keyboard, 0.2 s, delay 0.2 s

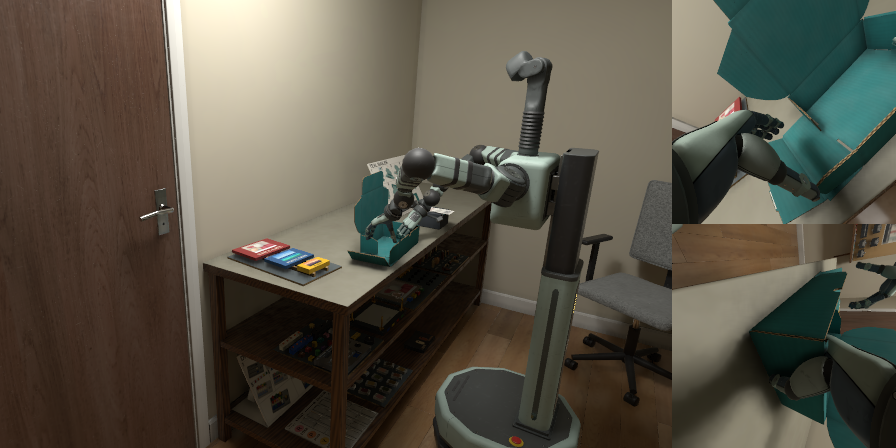R 304 616 1871, -40 84 37, -54 11 -84, 6, tips 13 33 103, 17 50 103, 4 52 103, -10 51 101. L 184 536 1600, 11 98 15, 83 -1 -56, 81, tips 12 10 103, 18 -89 104, 3 -90 105, -11 -90 102. Base. Camera 1413, 1 29 96, 100 -2 0

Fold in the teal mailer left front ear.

R> x6 L> d10 f23 s8 q3 x1
